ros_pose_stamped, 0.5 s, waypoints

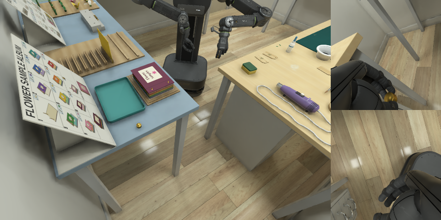R 414 47 695, 27 78 -57, -18 -54 -82, 18, tips 13 24 105, 20 55 105, 5 55 105, -8 34 56, -18 33 50. L 445 224 682, 0 0 -100, -100 0 0, 9, tips 13 -26 105, 21 -48 105, 6 -49 105, -9 -36 47, -18 -35 43. Base. Camera 1530 57 1368, -63 -11 -77, -17 98 1
right_pose: {position: {x: 0.4140, y: 0.0468, z: 0.6952}, orientation: {x: -0.874, y: 0.146, z: -0.077, w: 0.456}}
right_gripper: {position: 0.0181}
right_thumb: {thumb_x: 0.0126, thumb_y: 0.0241, thumb_z: 0.1048}
right_index: {index_x: 0.0197, index_y: 0.0548, index_z: 0.1054}
right_middle: {middle_x: 0.0052, middle_y: 0.0547, middle_z: 0.1051}
right_ring: {ring_x: -0.0083, ring_y: 0.0339, ring_z: 0.0559}
right_little: {little_x: -0.0175, little_y: 0.0331, little_z: 0.0497}
left_pose: {position: {x: 0.4453, y: 0.2244, z: 0.6824}, orientation: {x: 0.707, y: -0.707, z: -0.001, w: 0.002}}
left_gripper: {position: 0.0095}
left_thumb: {thumb_x: 0.0133, thumb_y: -0.0264, thumb_z: 0.1046}
left_index: {index_x: 0.0211, index_y: -0.0482, index_z: 0.1048}
left_middle: {middle_x: 0.0057, middle_y: -0.0487, middle_z: 0.1053}
left_ring: {ring_x: -0.0086, ring_y: -0.0359, ring_z: 0.0466}
left_little: {little_x: -0.0182, little_y: -0.0350, little_z: 0.0428}
base: {forward: 0.0000, left: 0.0000, turn_left: 0.000}

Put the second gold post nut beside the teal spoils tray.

right_pose: {position: {x: 0.4138, y: 0.0467, z: 0.7592}, orientation: {x: -0.875, y: 0.146, z: -0.077, w: 0.456}}
right_gripper: {position: 0.0182}
right_thumb: {thumb_x: 0.0127, thumb_y: 0.0242, thumb_z: 0.1048}
right_index: {index_x: 0.0196, index_y: 0.0547, index_z: 0.1047}
right_middle: {middle_x: 0.0053, middle_y: 0.0548, middle_z: 0.1051}
right_ring: {ring_x: -0.0084, ring_y: 0.0340, ring_z: 0.0560}
right_little: {little_x: -0.0181, little_y: 0.0333, little_z: 0.0495}
left_pose: {position: {x: 0.4458, y: 0.2240, z: 0.7461}, orientation: {x: 0.707, y: -0.707, z: -0.001, w: 0.002}}
left_gripper: {position: 0.0001}
left_thumb: {thumb_x: 0.0153, thumb_y: -0.0404, thumb_z: 0.1006}
left_index: {index_x: 0.0189, index_y: -0.0421, index_z: 0.1022}
left_middle: {middle_x: 0.0051, middle_y: -0.0410, middle_z: 0.1018}
left_ring: {ring_x: -0.0089, ring_y: -0.0353, ring_z: 0.0471}
left_little: {little_x: -0.0177, little_y: -0.0345, little_z: 0.0433}
base: {forward: 0.0001, left: 0.0000, turn_left: 0.000}
